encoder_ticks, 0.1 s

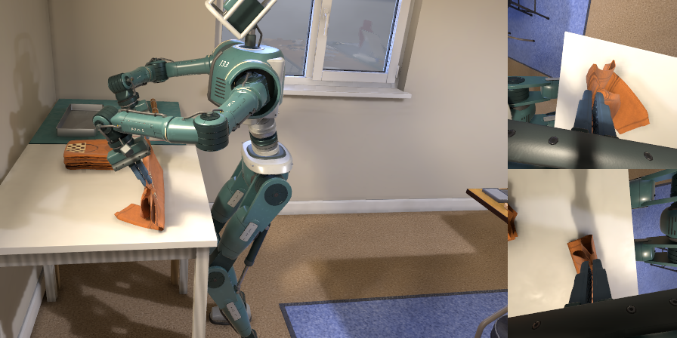R joints 77 18 -83 89 -80 101 -20, 385 -37 941, -40 -1 -91, -91 -3 40, 4. L joints 73 63 -79 95 99 -111 -55, 367 354 942, -48 -2 -88, 88 1 -48, 4. Torso joints 410. Base. Camera 320 1622 1526, -19 -90 -39, -98 17 8
2928,2257,1103,3056,1142,3198,1824,4,2879,2769,1154,3133,3170,788,1420,4,410,0,0,2048

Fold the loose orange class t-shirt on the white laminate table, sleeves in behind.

2925,2248,1098,3021,1132,3196,1797,6,2873,2750,1158,3107,3150,796,1409,6,410,0,0,2048
